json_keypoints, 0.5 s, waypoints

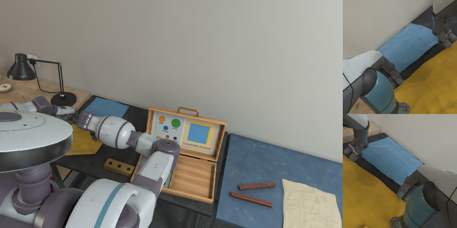R 681 217 37, 0 0 -100, 100 5 0, 48, tips 22 23 153, 30 92 155, 6 93 154. L 700 407 37, 0 0 -100, -97 22 0, 48, tips 21 -24 153, 29 -92 155, 6 -92 154. Base. Camera -163 -361 1096, 73 13 -67, 25 -97 8
{"right": {"points": [681.6, 217.6, 157.0, 647.3, 215.5, 37.1, 715.6, 218.9, 37.0], "thumb": [21.6, 23.5, 153.5], "index": [29.7, 91.9, 154.9], "middle": [6.0, 92.6, 154.5]}, "left": {"points": [699.5, 407.0, 156.9, 666.8, 414.5, 36.9, 732.7, 399.4, 37.0], "thumb": [21.1, -23.9, 153.4], "index": [29.4, -91.7, 154.9], "middle": [6.1, -92.2, 154.3]}, "base": [0.0, 0.0, 0.000]}

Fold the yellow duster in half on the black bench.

{"right": {"points": [682.0, 212.8, 141.3, 648.0, 210.5, 21.3, 716.1, 214.7, 21.3], "thumb": [21.6, 23.2, 153.4], "index": [29.7, 91.2, 154.8], "middle": [5.9, 92.1, 154.5]}, "left": {"points": [697.7, 407.0, 140.6, 665.2, 413.6, 20.3, 731.7, 399.2, 20.8], "thumb": [21.2, -23.7, 153.5], "index": [29.3, -91.9, 154.9]}, "base": [0.0, 0.1, 0.000]}
